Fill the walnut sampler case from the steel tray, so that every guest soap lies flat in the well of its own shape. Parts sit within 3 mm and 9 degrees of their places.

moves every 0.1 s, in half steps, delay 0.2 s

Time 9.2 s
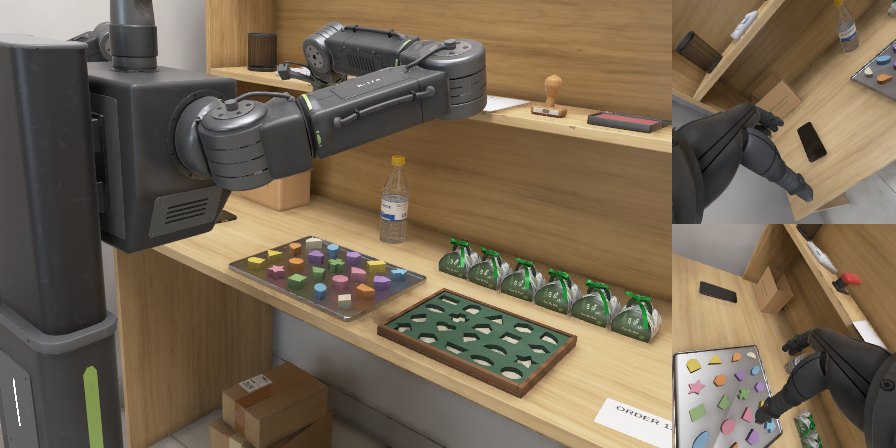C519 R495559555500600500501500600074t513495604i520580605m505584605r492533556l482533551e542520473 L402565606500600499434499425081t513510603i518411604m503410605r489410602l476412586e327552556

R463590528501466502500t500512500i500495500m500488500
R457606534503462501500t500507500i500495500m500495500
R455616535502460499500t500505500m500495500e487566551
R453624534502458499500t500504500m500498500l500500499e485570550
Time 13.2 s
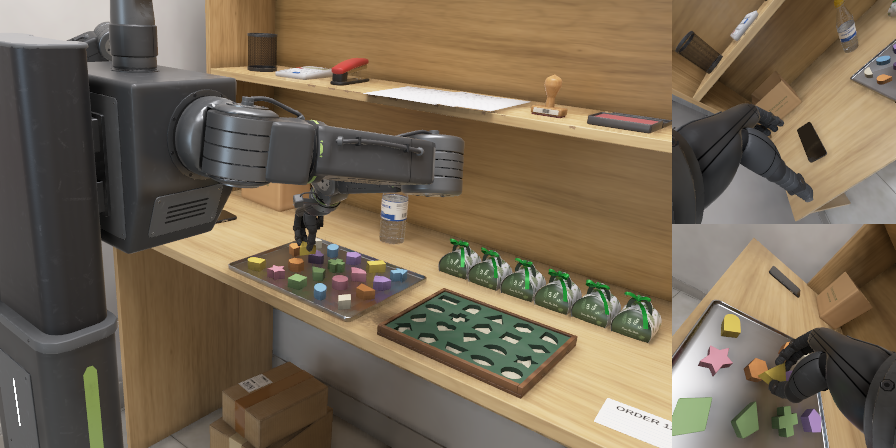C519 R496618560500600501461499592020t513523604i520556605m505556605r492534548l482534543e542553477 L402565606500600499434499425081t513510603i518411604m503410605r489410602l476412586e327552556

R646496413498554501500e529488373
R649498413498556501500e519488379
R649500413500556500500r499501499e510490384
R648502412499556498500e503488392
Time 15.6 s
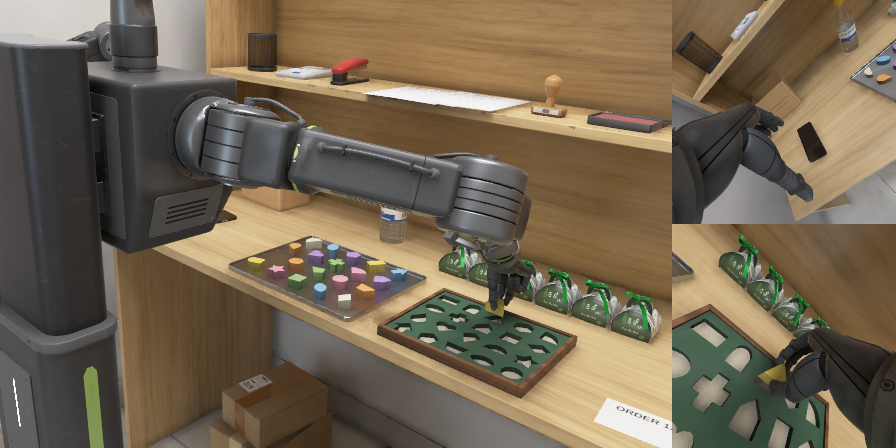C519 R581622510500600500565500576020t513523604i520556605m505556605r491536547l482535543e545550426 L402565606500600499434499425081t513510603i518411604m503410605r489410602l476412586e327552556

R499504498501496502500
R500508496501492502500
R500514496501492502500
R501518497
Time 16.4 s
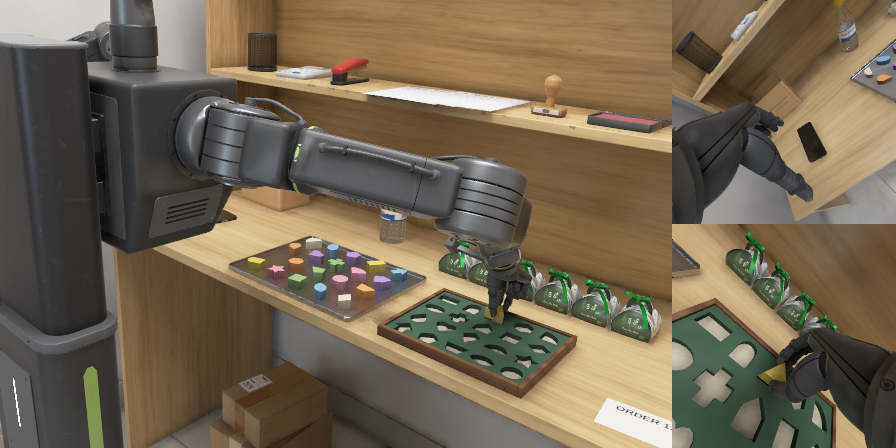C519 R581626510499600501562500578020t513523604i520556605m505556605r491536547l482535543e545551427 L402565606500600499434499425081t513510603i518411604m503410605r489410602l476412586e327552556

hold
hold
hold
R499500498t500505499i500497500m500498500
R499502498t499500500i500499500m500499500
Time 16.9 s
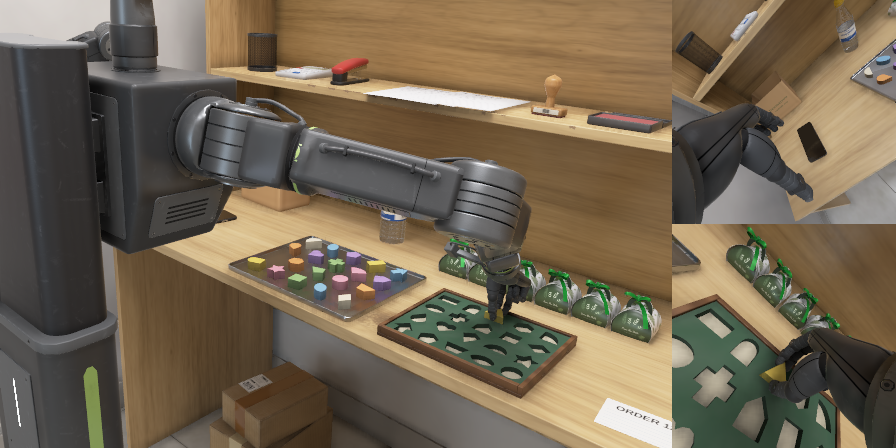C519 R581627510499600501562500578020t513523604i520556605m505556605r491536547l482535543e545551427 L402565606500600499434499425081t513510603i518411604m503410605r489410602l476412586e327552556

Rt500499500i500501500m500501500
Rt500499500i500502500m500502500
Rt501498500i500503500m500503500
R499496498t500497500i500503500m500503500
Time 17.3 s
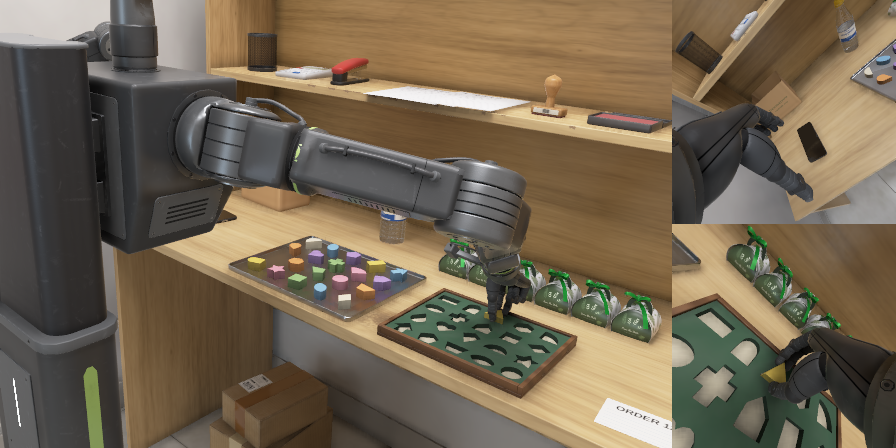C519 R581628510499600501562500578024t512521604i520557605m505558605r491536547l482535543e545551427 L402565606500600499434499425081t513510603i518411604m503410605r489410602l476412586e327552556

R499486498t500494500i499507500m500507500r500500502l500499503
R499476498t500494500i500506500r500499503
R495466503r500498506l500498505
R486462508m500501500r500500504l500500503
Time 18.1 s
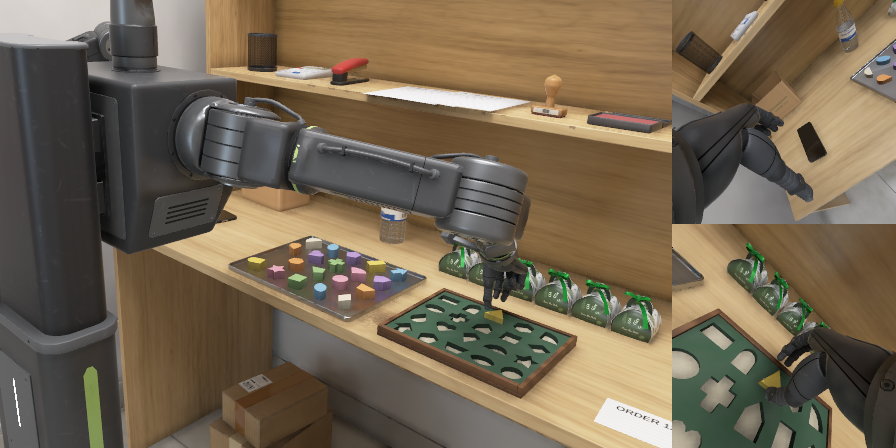C519 R577621513499600501562500578039t513514604i520565606m505565605r491534553l482533548e545550426 L402565606500600499434499425081t513510603i518411604m503410605r489410602l476412586e327552556

Rl500500501
Rr500500501
hold
Rl501500501
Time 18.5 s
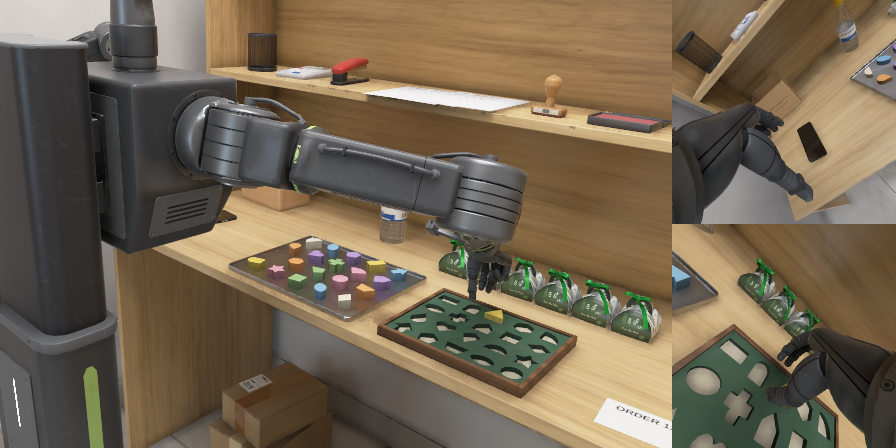C519 R573620515499600501562500578039t513514604i520565606m505565605r491534555l482533550e545550427 L402565606500600499434499425081t513510603i518411604m503410605r489410602l476412586e327552556

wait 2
Rt500497501i499504501m500496499
Rt500490501i497511501m499483489
Rt500482501i496518500m499476476
Rt500480499i495518498m500478465
Rt500486497i495512497m501489471
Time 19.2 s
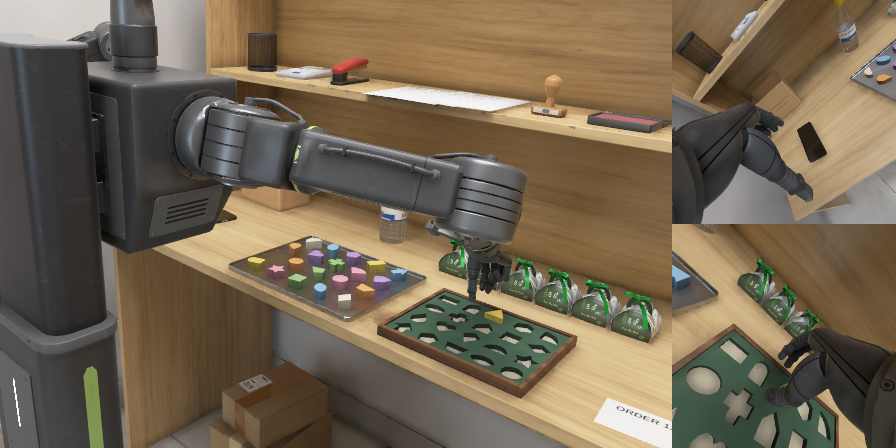C519 R573620515499600501562500578043t513507605i518573607m505553598r491534555l482533550e545550427 L402565606500600499434499425081t513510603i518411604m503410605r489410602l476412586e327552556

Rt500493498m501498486
Rm500499495
Rm500500497
R497498499t500508501i500497501
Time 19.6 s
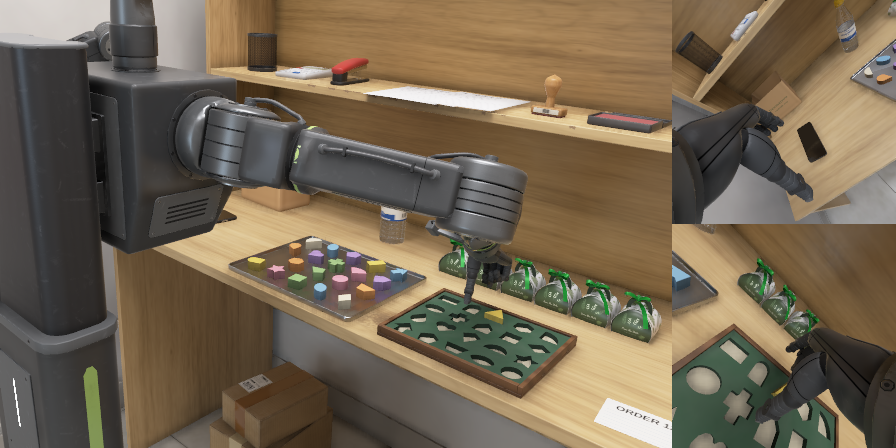C519 R573620515499600501562500578061t513489603i513589604m505537565r491534555l482533550e545550427 L402565606500600499434499425081t513510603i518411604m503410605r489410602l476412586e327552556

R489500504499496498500t500513501i500492501
R476500514499492498500t500515501i500489501
R447496532499484498500t500513500i500488500e506500522
R419488553500474500500t500506500i500488500e508500535
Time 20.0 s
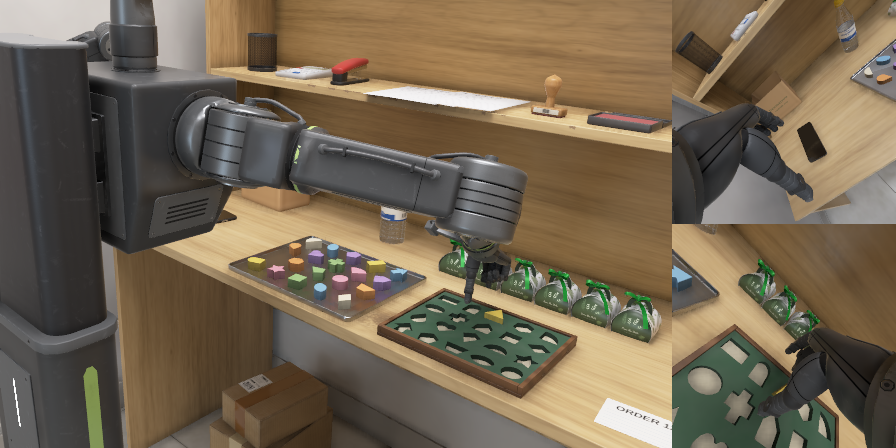C519 R572620516500600500561500579044t513502604i513580605m505537563r491534555l482533550e545550428 L402565606500600499434499425081t513510603i518411604m503410605r489410602l476412586e327552556

R394488569500466500500t500505500i500494500e511500547
R380492577500460500500i500499500e510506563
R373502581500458500500t500507500i500496500m500500499r500500499l500500499e509512573
R371508580500458500500t500501500i500497500r500499500l500499500e507514581
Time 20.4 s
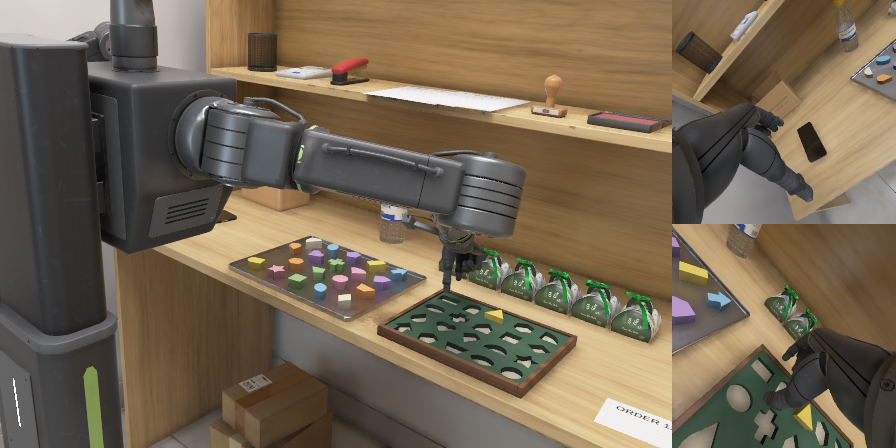C519 R557618526500600500547500588032t513510605i513571605m505537563r491534555l482533550e547550434 L402565606500600499434499425081t513510603i518411604m503410605r489410602l476412586e327552556

R376516577501458502500t500502500i500496500
R386520571501462502500t500498500i499500500
R413524554501472502500i500501500m500500501
R442526535500480500500i500501500
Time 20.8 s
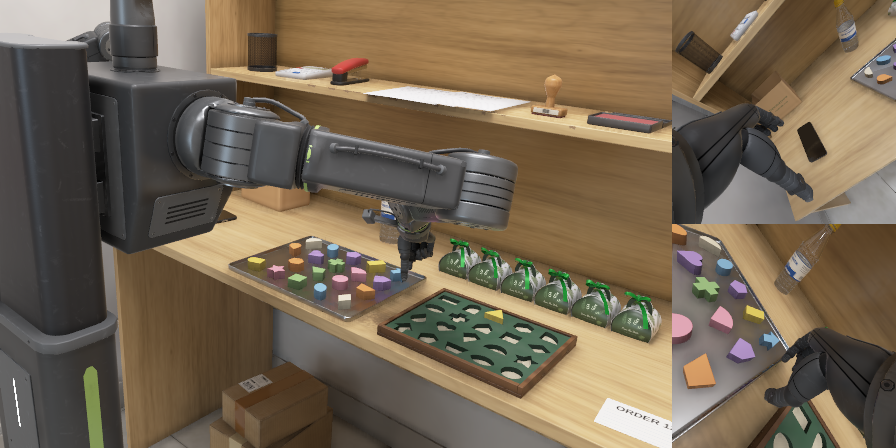C519 R535621541500600499522500597028t513512605i512567605m505537562r491533555l482532550e548553447 L402565606500600499434499425081t513510603i518411604m503410605r489410602l476412586e327552556

R470520517t500499500
R487512505
hold
hold
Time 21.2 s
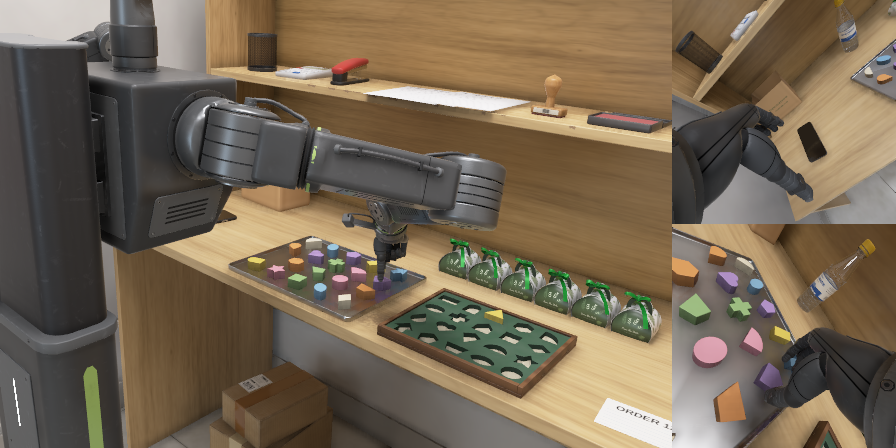C519 R529624545500600499516501599029t512511605i513568605m505537563r491533555l482532550e547556454 L402565606500600499434499425081t513510603i518411604m503410605r489410602l476412586e327552556

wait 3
R501498497
hold
hold
R501512497t500505500i500495500
R501522497
R501526497t500505500i500495500
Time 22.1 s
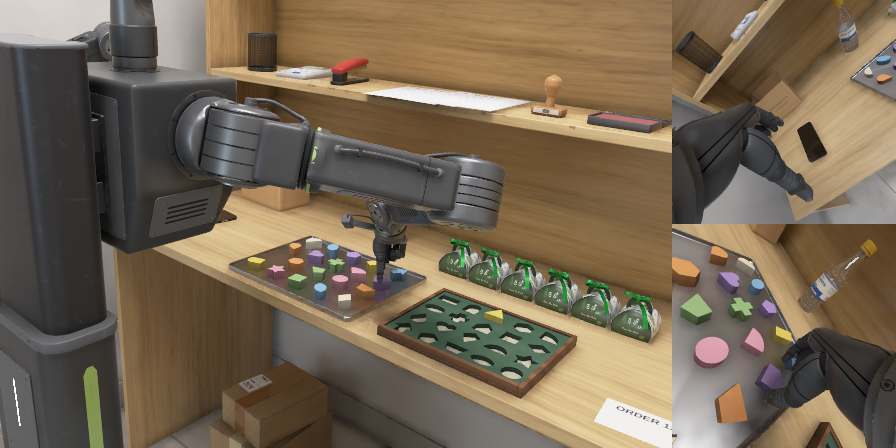C519 R529625545500600499516501599028t513512605i513567605m505537563r491533555l482532550e547556454 L402565606500600499434499425081t513510603i518411604m503410605r489410602l476412586e327552556

R501520497t500504500i500495500
Rt500504500i500495500
Rt500504500i500495500
R499500498t500504500i500495500
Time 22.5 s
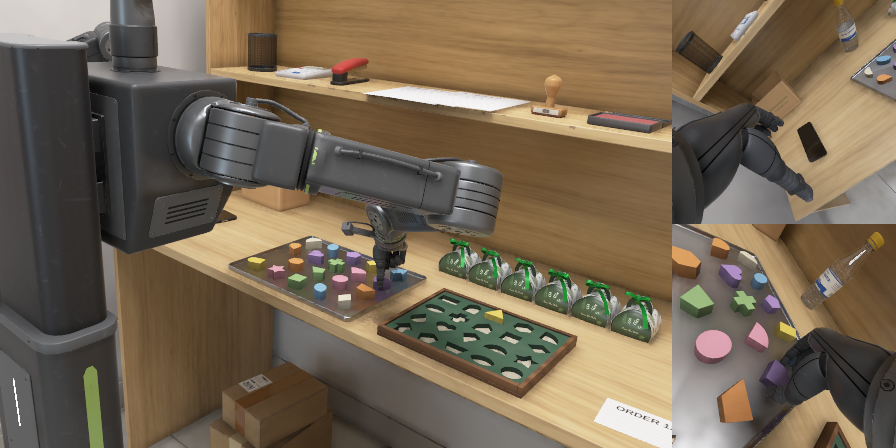C519 R530629545500600499516501599018t513518605i513560605m505537563r491533555l482532550e547558454 L402565606500600499434499425081t513510603i518411604m503410605r489410602l476412586e327552556

Rt500502500i500499500
Rt500504499i500496499m500500499
R499496498t501507498i501493498m500500497r500500498l500500498
R499484498l501500498
R501468497502498499500t500507499i501493499m500500497r500500497l501500498
R507456492503494501500m500500497l501500498
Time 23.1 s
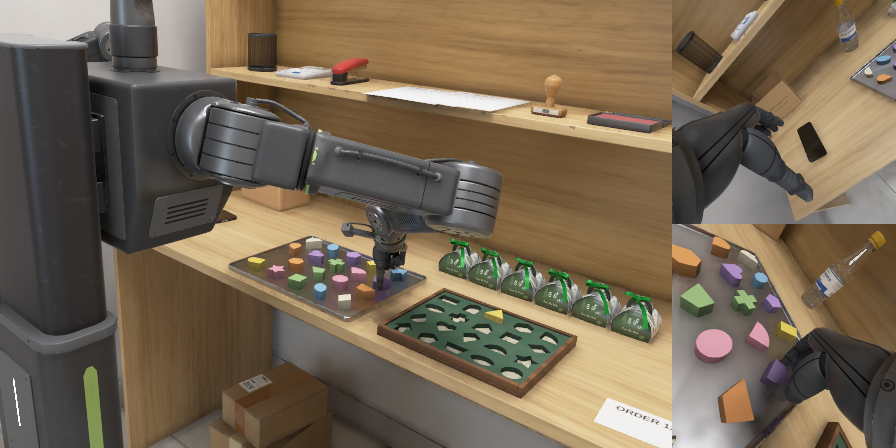C519 R530628545500600499516501599016t513519604i513558605m505537560r492533554l482532548e547558454 L402565606500600499434499425081t513510603i518411604m503410605r489410602l476412586e327552556

R519452480500488500500r500500498
R542458456498472501500m500500497r500500498l500500498e509452451
R563466432498458501500e507446432
R586476412500444500500e503450420
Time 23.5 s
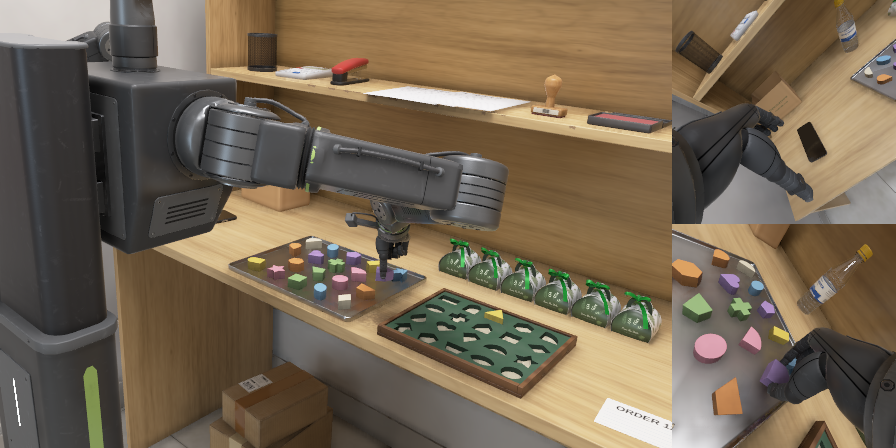C519 R532621542500600499510501600015t512520605i513558605m505537557r492533552l483532546e548553450 L402565606500600499434499425081t513510603i518411604m503410605r489410602l476412586e327552556

R596484402501438502500
R603490398501434502500m500500499r500501499l500501499
R604492395501430502500
R604496395501428502500
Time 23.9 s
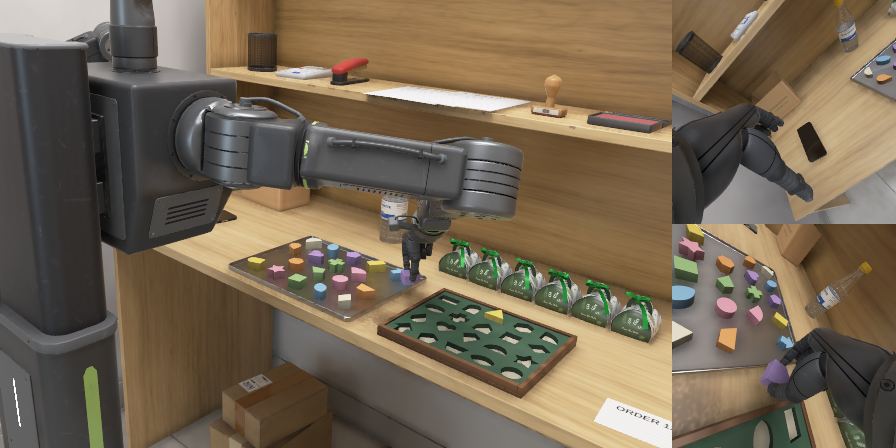C519 R549618525501600499473501596015t512520605i513558605m505537555r492534550l482533545e548547437 L402565606500600499434499425081t513510603i518411604m503410605r489410602l476412586e327552556

R601500394503430501500
R597506399503434501500t501507498r500501499l500501500e499514503
R587512407501440502500e501512518
R568520429501452502500e502512529
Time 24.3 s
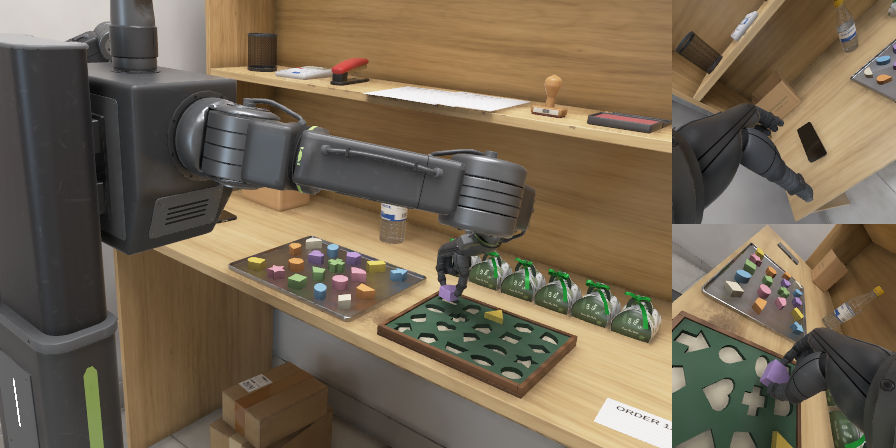C519 R563618510501600500442500581015t512520604i513558605m505537555r492534550l482534545e546550431 L402565606500600499434499425081t513510603i518411604m503410605r489410602l476412586e327552556

R544524452498468501500
R522520474498482501500
R508510486497492499500
hold
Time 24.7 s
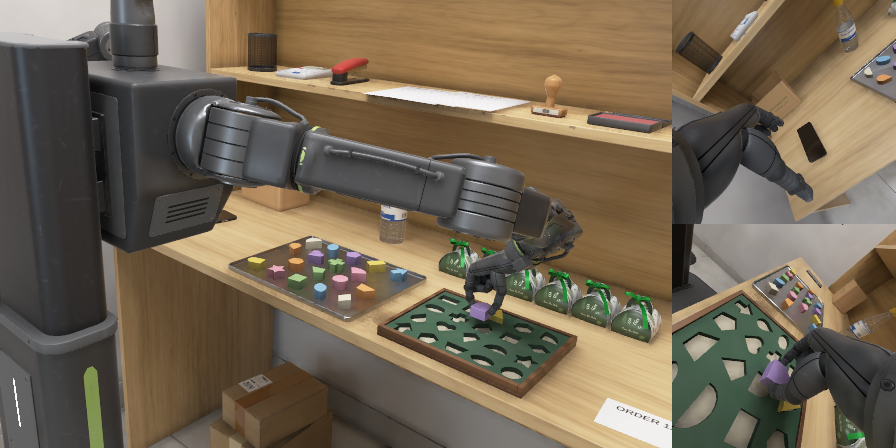C519 R572622501500600501425499567015t513520604i513558605m505537555r492535549l482534545e547552435 L402565606500600499434499425081t513510603i518411604m503410605r489410602l476412586e327552556

hold
hold
R502506499501502502500
R503510498504502502500
R503516498
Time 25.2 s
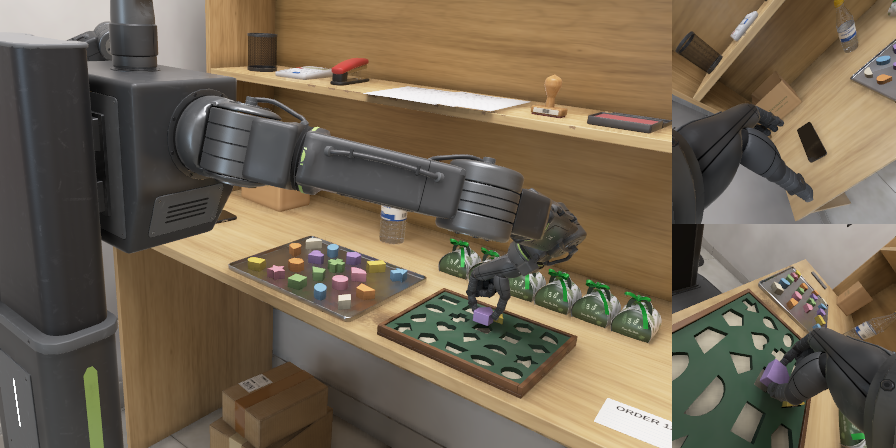C519 R573622500500600500425500566015t513520604i513558605m505537555r492535549l482534545e547552435 L402565606500600499434499425081t513510603i518411604m503410605r489410602l476412586e327552556

R501518497
R499522498
R499522498
hold
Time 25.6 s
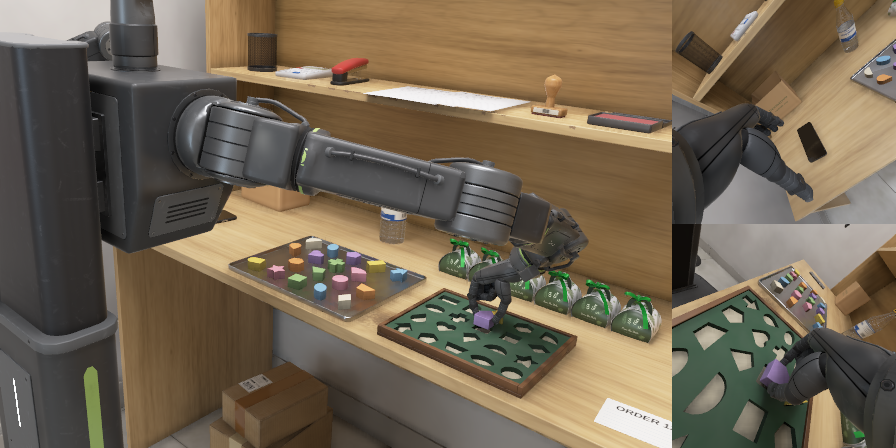C519 R573625500499600502425498566015t513520604i513558605m505537555r492535549l482534545e547554436 L402565606500600499434499425081t513510603i518411604m503410605r489410602l476412586e327552556

R499508498
hold
hold
hold
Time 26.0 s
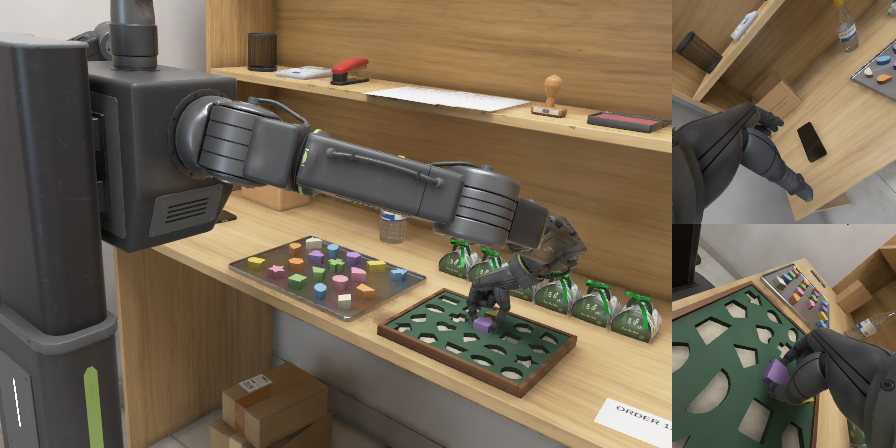C519 R573627500499600502425498566015t513520604i513558606m505537555r492535549l482534545e546555437 L402565606500600499434499425081t513510603i518411604m503410605r489410602l476412586e327552556

R499500498t500503500i500496499
Rt500501500i500499500
R499502498t500499500i500501500
Rt500499500i500502500
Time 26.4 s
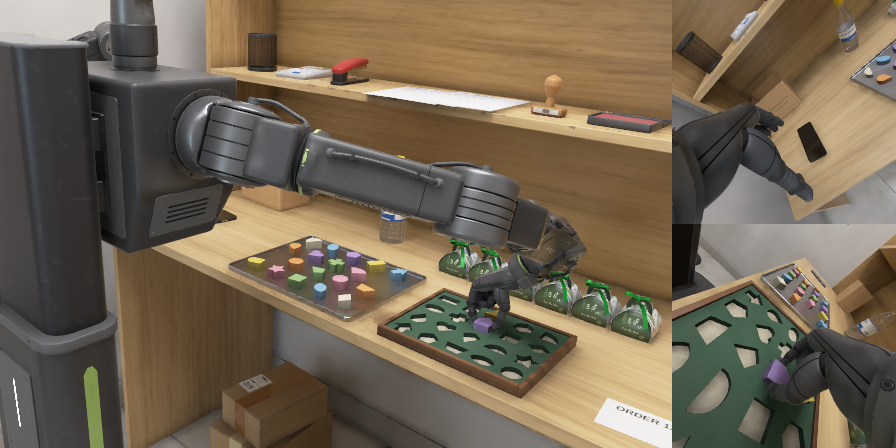C519 R573628500499600501425498566016t512519604i513559606m505537555r492535549l482534545e546555437 L402565606500600499434499425081t513510603i518411604m503410605r489410602l476412586e327552556

Rt500498500i500502500
R500496500t500497500i500503500
R498484501499500498500t500495500i500505500m500500503r500500502l500500501
R496470500496500498500t500497500m500500505r500499504l500500502
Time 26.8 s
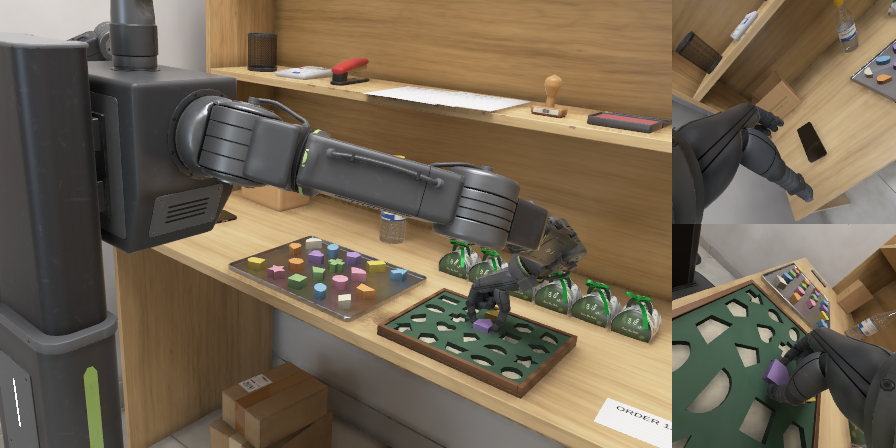C519 R573628500499600501425498566020t512517604i513562606m505537555r492535549l482534545e546555437 L402565606500600499434499425081t513510603i518411604m503410605r489410602l476412586e327552556

R488462502496502498500t500498500m500500505l500499504
R472460507497506499500m500500504r500499504
R441464517500516500500r500500502
R408472529500524500500m500500502r500500502
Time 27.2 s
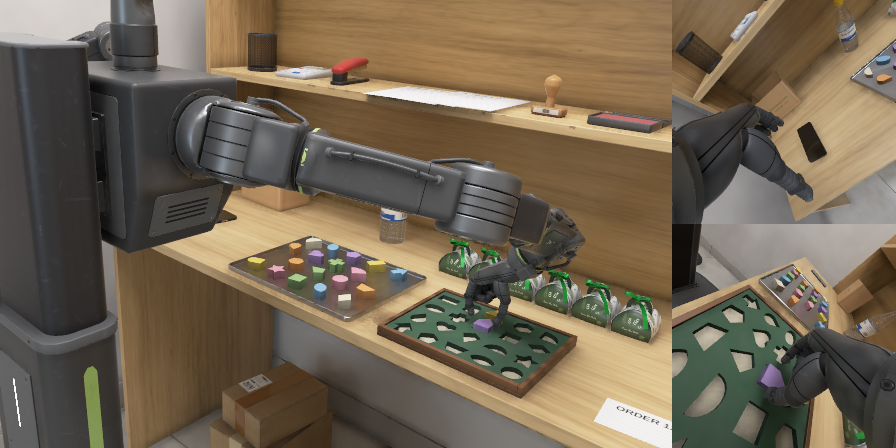C519 R571622501500600500426500567025t512514604i512566606m505537561r492533554l482533549e546553435 L402565606500600499434499425081t513510603i518411604m503410605r489410602l476412586e327552556

R379480539500530500500l501499501e490474446
R362488544500534500500
R351494545501536502500
R348498547504538502500
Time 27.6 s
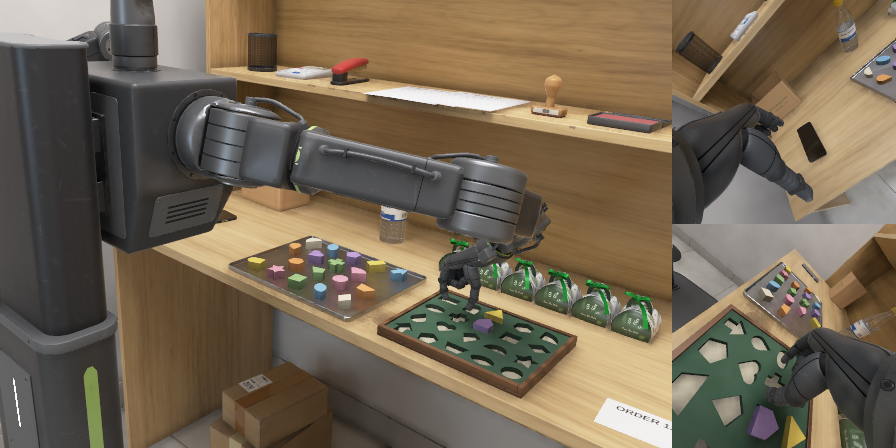C519 R552619507501600499439502579025t512514604i513566606m505537562r492534555l482532550e545549427 L402565606500600499434499425081t513510603i518411604m503410605r489410602l476412586e327552556

R348502547504538502500
R349506546504538502500
R355510545501534502500
R367516541501532502500
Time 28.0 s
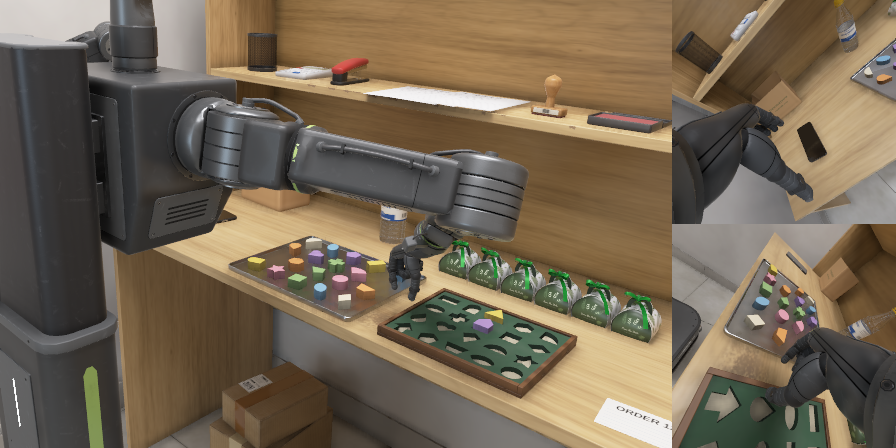C519 R531620514501600499455502589025t512514604i513566606m505537562r492534555l482532550e545549426 L402565606500600499434499425081t513510603i518411604m503410605r489410602l476412586e327552556

R397522533504524502500
R430524523504518502500
R465520511
R485510502e501506513
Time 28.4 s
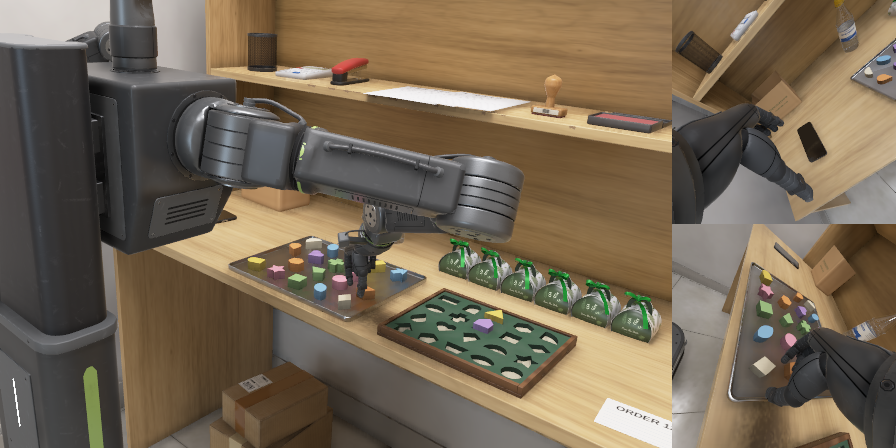C519 R512623521500600499470501595025t512514604i513566606m505537562r492534555l482532550e546553434 L402565606500600499434499425081t513510603i518411604m503410605r489410602l476412586e327552556

hold
hold
R499500498
hold
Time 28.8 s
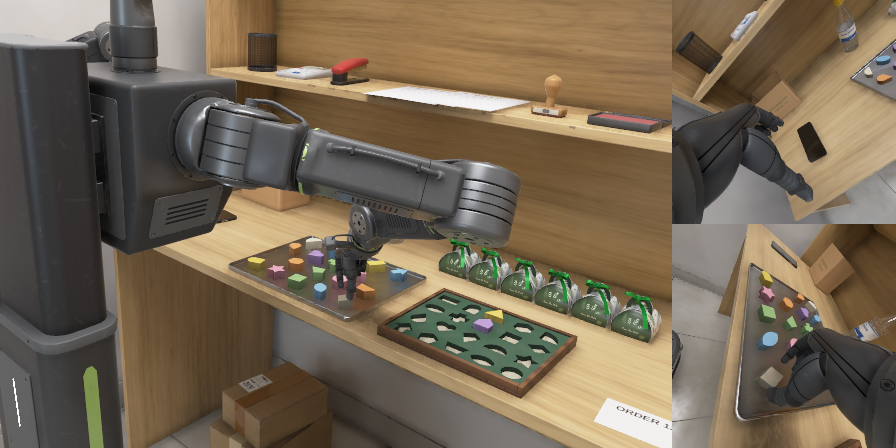C519 R510624521500600500470500596025t512514604i513566606m505537562r492534555l482532550e547554436 L402565606500600499434499425081t513510603i518411604m503410605r489410602l476412586e327552556

R502506499t500505500i500494499
R501518497
R501526497i500495500
R499524498t500504500i500496500
Ri500496500
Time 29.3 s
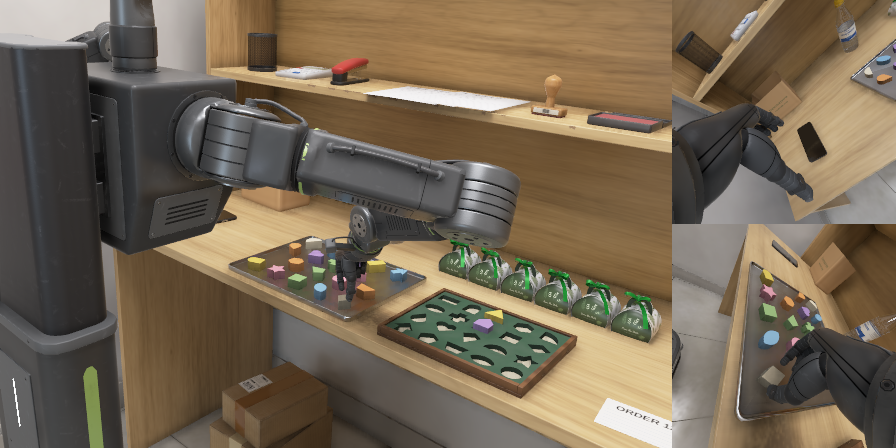C519 R511627521500600500470500596018t512518604i513560605m505537562r492534555l482532550e547555436 L402565606500600499434499425081t513510603i518411604m503410605r489410602l476412586e327552556

R499506498t500504500i500496500
Rt500504500i500496500
Rt500504500i500496500
Rt500501500i500498500
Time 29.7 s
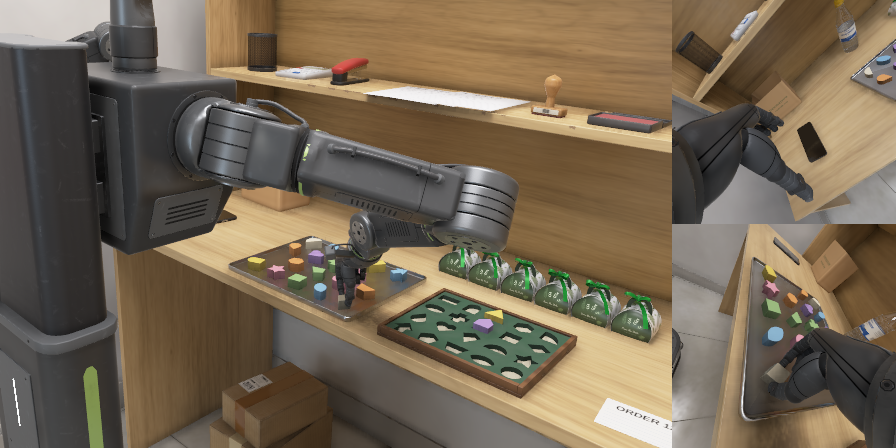C519 R511629521500600500470500596012t512522605i513556606m505537562r492534555l482532550e546556437 L402565606500600499434499425081t513510603i518411604m503410605r489410602l476412586e327552556

Rt501506498i501494498m500500498r500500498l500501499
R499492498m500500497l500500498
R499476498t501508498i501493498r500500497
R505462497500504500500m500500497l500500498
R516454491500510500500t500507499r500500498l501500498
R539456480500524500500m500500497r500500498
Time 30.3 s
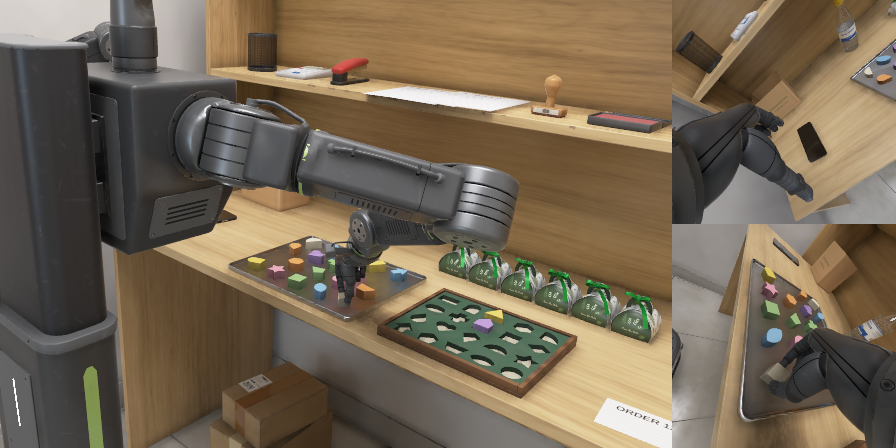C519 R511625521500600500471500596011t513523604i513555605m505537558r492533552l482533547e546555436 L402565606500600499434499425081t513510603i518411604m503410605r489410602l476412586e327552556

R571464467500540500500r500500498l500501498
R602474453500558500500
R624482443500570500500
R635488437499576498500m500500499r500501499l500501499
